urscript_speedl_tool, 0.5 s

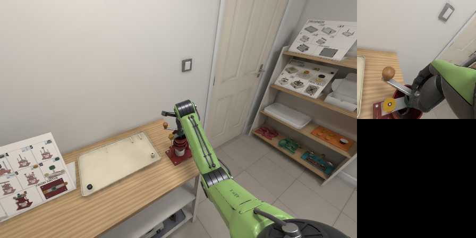R 6 511 589, -9 100 3, 14 -1 99, 17, tips 15 31 124, 24 62 125, 6 64 125, -10 43 56. Base. Camera 1581, 0 61 80, 100 0 0

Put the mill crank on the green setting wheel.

speedl(in_tool([-0.001, 0.001, -0.001, 0.00, 0.00, 0.00]), a=5)
rq_move(199)
set_thumb([-0.002, -0.047, 0.015])
set_index([0.004, 0.024, 0.006])
set_middle([0.001, 0.028, 0.010])
set_ring([0.000, 0.000, 0.000])
set_base([0.000, 0.000, 0.000])
